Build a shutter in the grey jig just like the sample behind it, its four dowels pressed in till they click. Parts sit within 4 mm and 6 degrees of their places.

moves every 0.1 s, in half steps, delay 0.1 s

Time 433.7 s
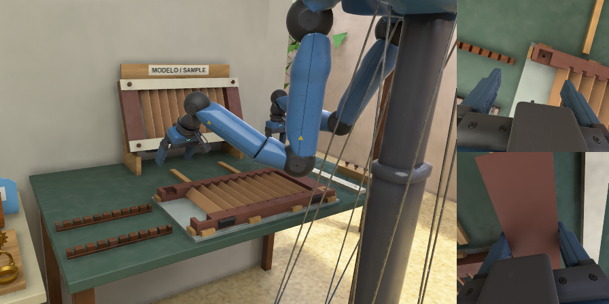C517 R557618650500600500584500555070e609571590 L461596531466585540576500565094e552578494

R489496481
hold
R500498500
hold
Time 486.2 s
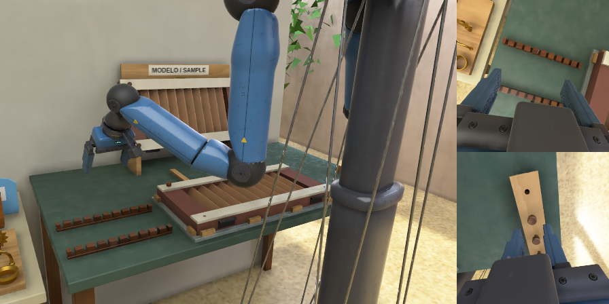C517 R649617640500600500583500555033e615553568 L421587487466585539575500566094e513569450

R498502500
R500514500
R500528500
R498538502
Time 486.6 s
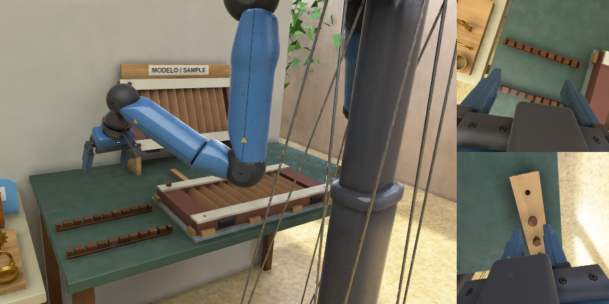C517 R648619640500600500583500555033e615553568 L421587487466585539575500566094e513569450

R498542502
R500536500
R500528500
R500516500
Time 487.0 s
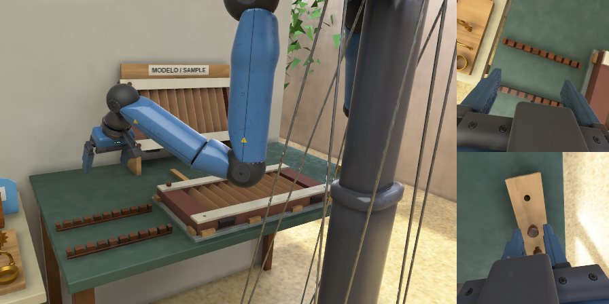C517 R648627640500600500583500555033e615552569 L421587487466585539575500566094e513569450

hold
R500500498
R500500498500500500468
hold
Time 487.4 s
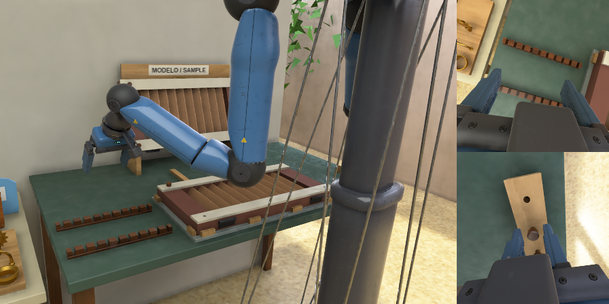C517 R648629640500600500583500555033e615552569 L421587487466585539575500566094e513569450

hold
hold
hold
hold
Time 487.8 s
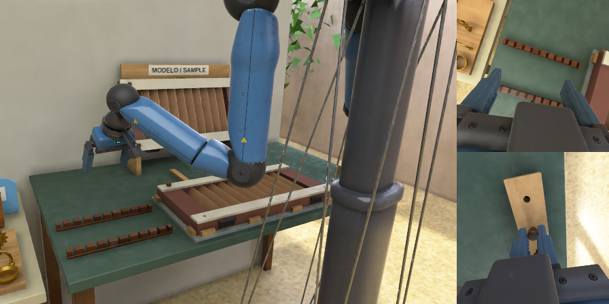C517 R648629640500600500583500555017e615552569 L421587487466585539575500566094e513569450

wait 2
R500478500
R500456500
R500442500
R496436500
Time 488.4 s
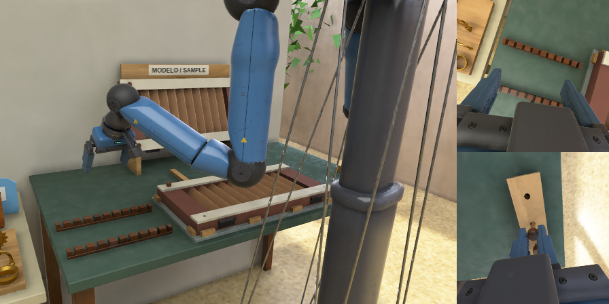C517 R648623640500600500583500555017e615553568 L421587487466585539575500566094e513569450

R474440494
R449452488
R423472484
R405492481
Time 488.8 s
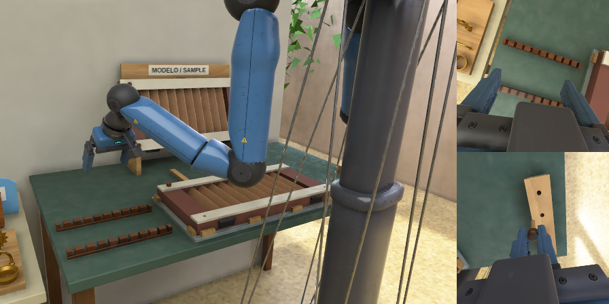C517 R640610638500600500584500555017e611556565 L421587487465585539575500566094e513569450

R397502480
R397502480
R399500480
R399500478
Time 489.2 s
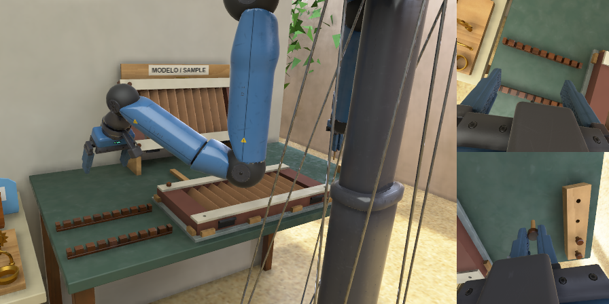C517 R618610634500600500584500555017e602561557 L421587487466585539575500566094e513569450

R399502478
R399500480
R399500480
R399500478
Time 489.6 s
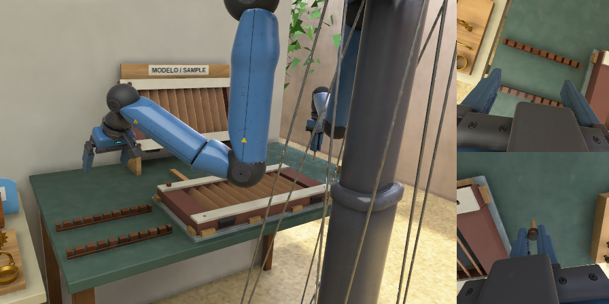C517 R595610629500600500584500555017e594564551 L421587487465585539575500566094e513569450

R399500480
R401500480
R405500481
R413502481
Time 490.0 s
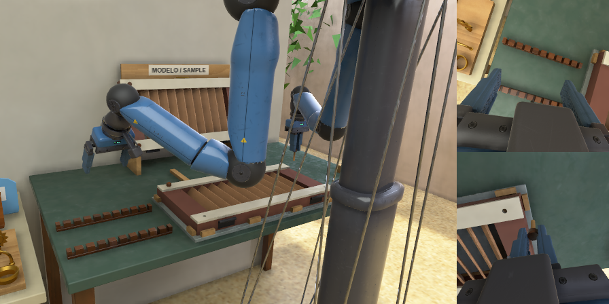C517 R573610625500600500584500555017e588565548 L421587487466585539575500566094e513569450

R439510487
R466516493
R486512499
hold
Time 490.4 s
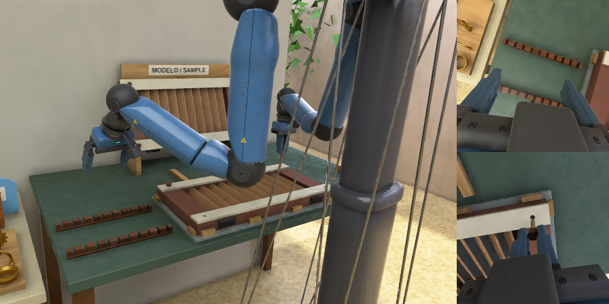C517 R561613622500600500584500555017e584565547 L421587487466585539575500566094e513569450

hold
hold
hold
hold
R500506500
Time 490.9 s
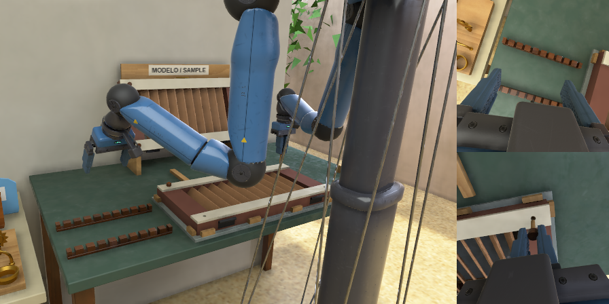C517 R561613623500600500584500555017e584565547 L421587487466585539575500566094e513569450

R502514500
R502518500
R500520500502500500500
R500518500
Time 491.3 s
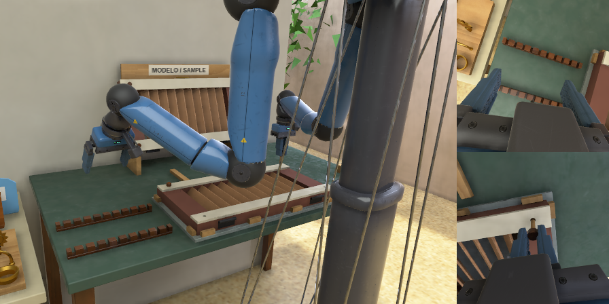C517 R561616623500600500583500555017e584565547 L421587487466585539575500566094e513569450

R500516498
R500516500
R500518498500500500511
hold
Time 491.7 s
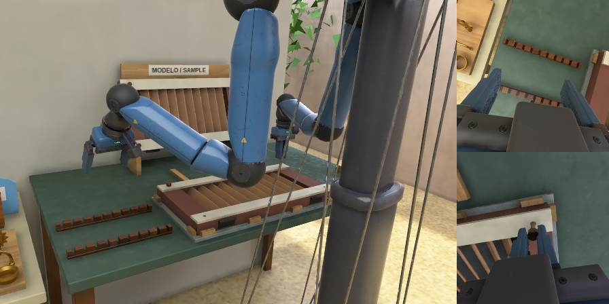C517 R561619623500600501583500555017e585565546 L421587486466585539575500566094e513569450

hold
R500504500
hold
hold
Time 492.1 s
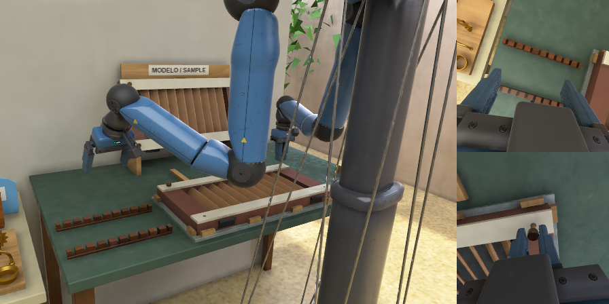C517 R561621622500600501583500555027e585565546 L421587487466585539575500566094e513569450

R500496500
R500484500498500500500
R500476500
R500482500
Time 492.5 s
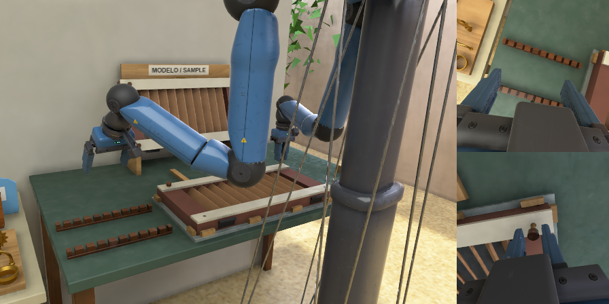C517 R561619622500600500583500555028e585565546 L421587487466585539575500566094e513569450

hold
hold
R500500500500500500472
hold
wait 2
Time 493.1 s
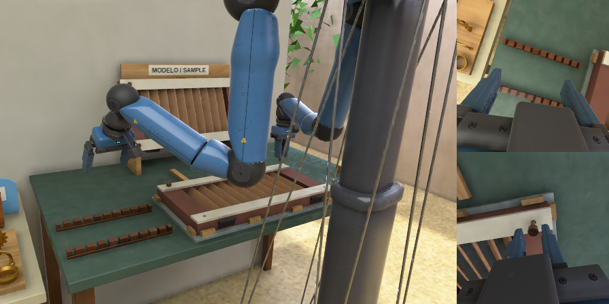C517 R561617623500600500583500555028e584565546 L421587487466585539575500566094e513569450

hold
hold
hold
R500510498
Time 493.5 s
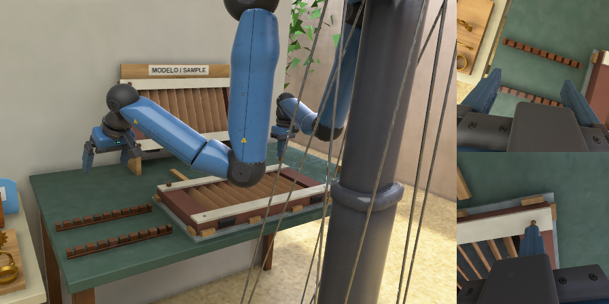C517 R561617622500600500583500555000e584565546 L421587487466585539575500566094e513569450

R500520498
R500524500
R502526500
R502528500
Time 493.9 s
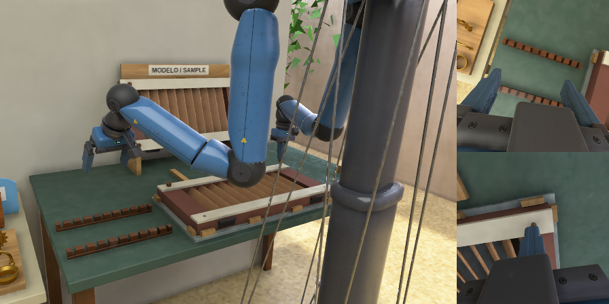C517 R561620622500600500584500555000e585565546 L421587487466585539575500566094e513569450

R500532500
R500524500
hold
hold
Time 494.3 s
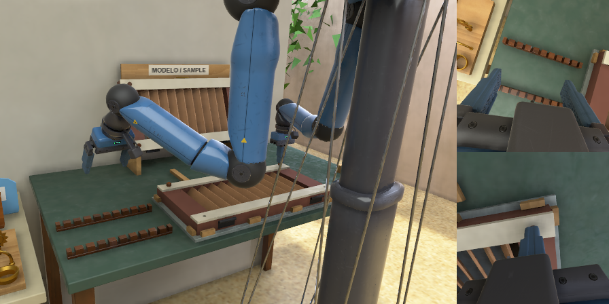C517 R561624622500600500583500555000e585565546 L421587486466585540575500566094e513569450

hold
R500518498
R502526500
R502524500
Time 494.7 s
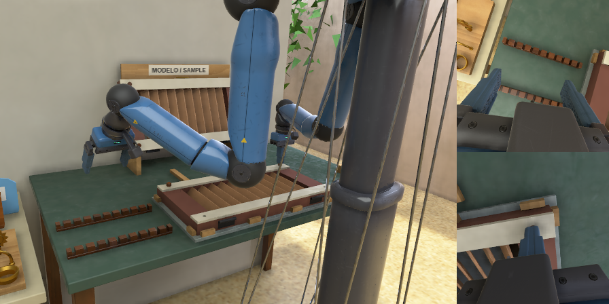C517 R561624622500600500584500555000e585565546 L421587486466585540575500566094e513569450

hold
hold
hold
R500510500
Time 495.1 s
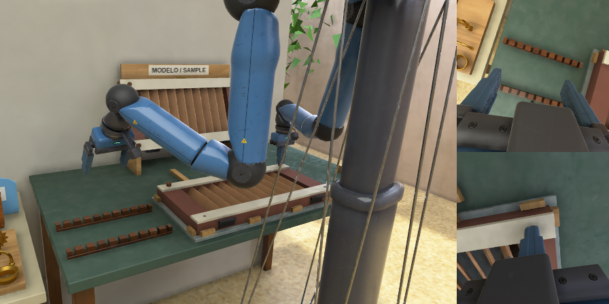C517 R561624622500600501583500555000e584565546 L421587486466585540575500566094e513569449

R500498500498500500528
R500496500
hold
hold
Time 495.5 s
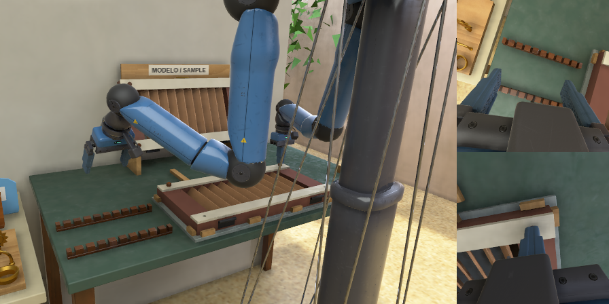C517 R561624623500600499584500555000e585565546 L421587487466585539575500566094e513569450

hold
hold
hold
hold
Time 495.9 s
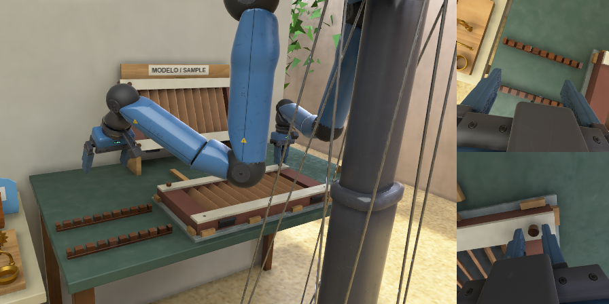C517 R561624622500600500583500555028e585565546 L421587486465585539575500566094e513569450

hold
R500508500
R500514498500500500472
hold
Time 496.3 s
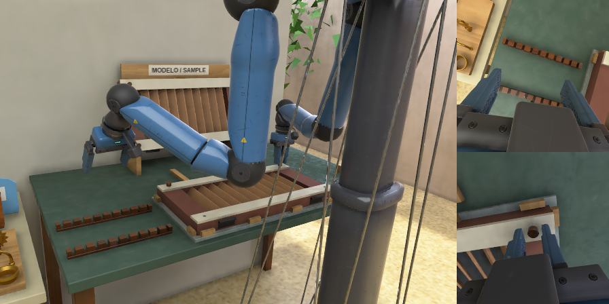C517 R561625623500600500583500555028e585565546 L421587487466585539575500566094e513569450

R502502500
hold
R500502500
hold
hold
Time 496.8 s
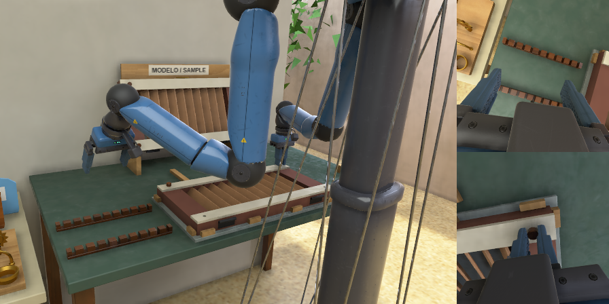C517 R561626622500600500583500555017e585565546 L421587487466585539575500566094e513569450

R500496500
R500494500
hold
hold
R500494500
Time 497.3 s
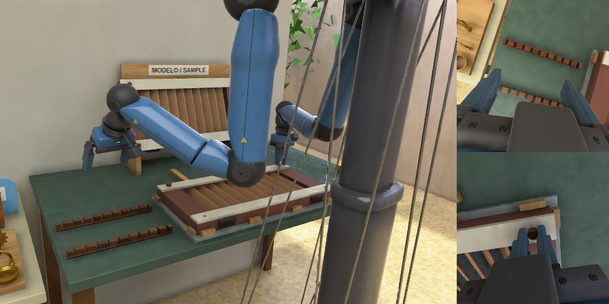C517 R561626622500600499583501555017e585565546 L421587487466585539575500566094e513569450

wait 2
R500498500
R500502500502500500516
R500502500
hold
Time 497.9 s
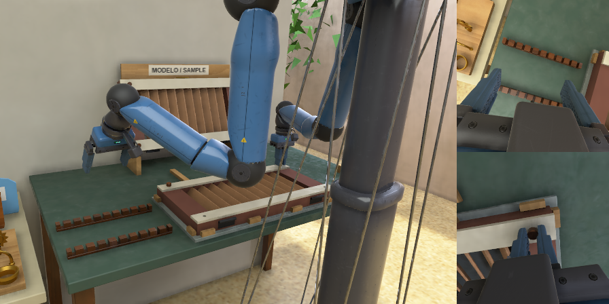C517 R561626622500600500583500555017e585565546 L421587487466585539575500566094e513569450

hold
R500498500
R500476500
R506454500
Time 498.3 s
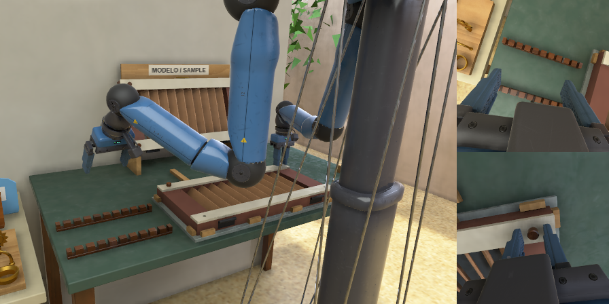C517 R561625622500600500583500555033e585565546 L421587487466585539575500566094e513569450

R527454508
R553466520
R576482532
R589496537
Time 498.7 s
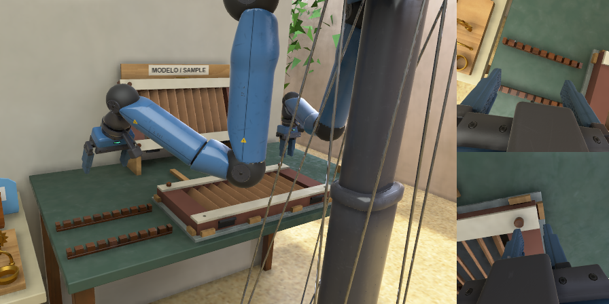C517 R569616626500600500583500555033e586565547 L421587486466585539575500566094e513569450

R591502537
R591500537
R591500537
R592500535
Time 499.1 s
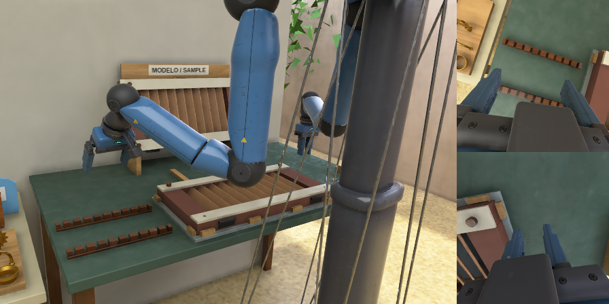C517 R590616634499600500583501555033e591563553 L421587487466585539575500566094e513569450

R592500535
R591500537
R591500539
R591498537
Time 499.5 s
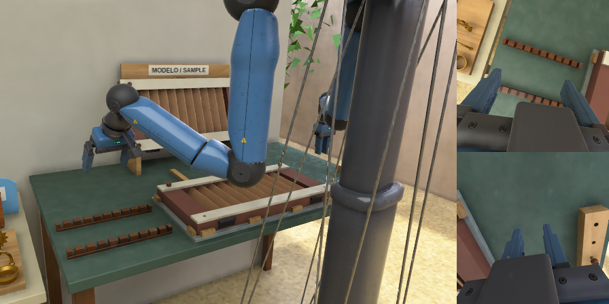C517 R610616642499600500583501555033e598559562 L421587487466585539575500566094e513569450

R588498535
R578500532
R558500523
R541498515
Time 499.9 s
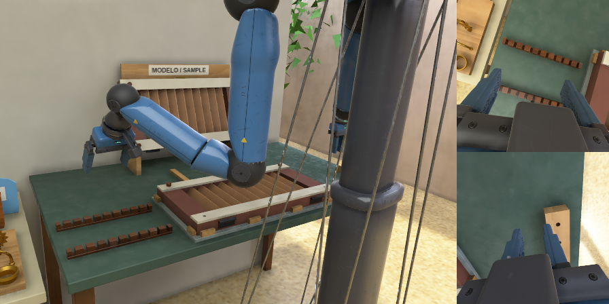C517 R629617650499600500583501555033e606552572 L421587487466585539575500566094e513569450

R521498508
hold
hold
hold
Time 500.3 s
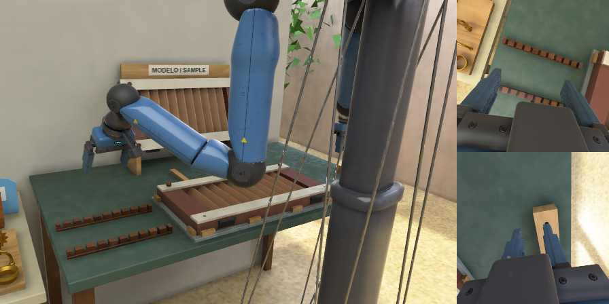C517 R633617651500600500583500555033e609549575 L421587487466585539575500566094e513569450

hold
B496500500
B484499500
B469498500
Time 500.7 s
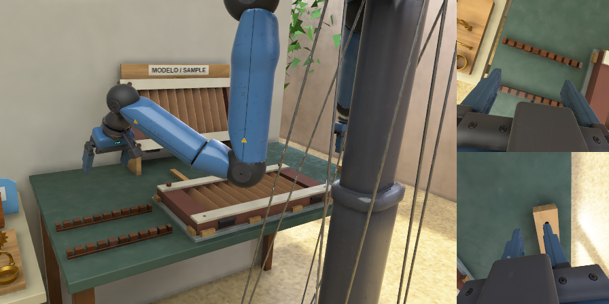C517 R633617651500600500583500555033e610549575 L422588486466585539575500566094e514569449

B457497499
B451496499
B451496499
B459497499
